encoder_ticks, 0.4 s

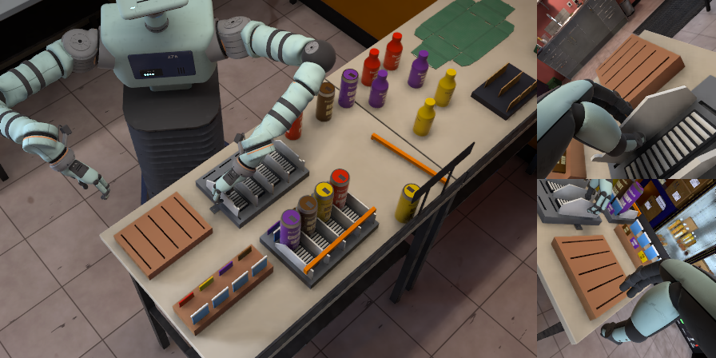R joints 87 71 -51 98 128 -82 12, 551 -178 183, 0 0 -100, 52 85 0, 46, tips 13 10 104, 20 68 105, 5 69 105. L joints 116 73 -112 107 133 -33 -9, 528 153 71, -8 -8 -99, -57 82 -2, 17, tips 13 -25 104, 20 -55 105, 5 -55 105. Torso joints 177. Base. Camera 1469 182 1511, -56 6 -82, 10 99 0
3039,2859,1463,3164,3499,1120,2189,46,13,10,104,20,68,105,5,69,105,3364,2879,779,3260,3563,1670,1943,17,13,-25,104,20,-55,105,5,-55,105,177,0,0,2048

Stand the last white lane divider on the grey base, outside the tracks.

3039,2859,1463,3164,3499,1120,2189,47,12,9,104,20,68,105,5,70,105,3368,2862,782,3233,3604,1625,1970,18,13,-24,104,20,-55,105,5,-54,105,177,0,0,2048
